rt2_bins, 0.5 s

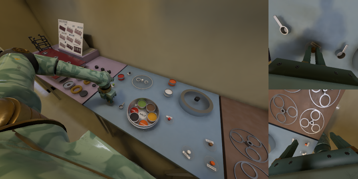R 339 -401 178, -1 0 -100, -82 -58 1, 110. L 371 383 20, -1 1 -100, 0 -100 -1, 14. Base. Camera 128 40 553, 59 34 -73, 50 -87 0

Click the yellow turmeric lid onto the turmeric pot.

0 128 128 128 128 128 128 0 131 101 174 128 128 128 255 128 128 128
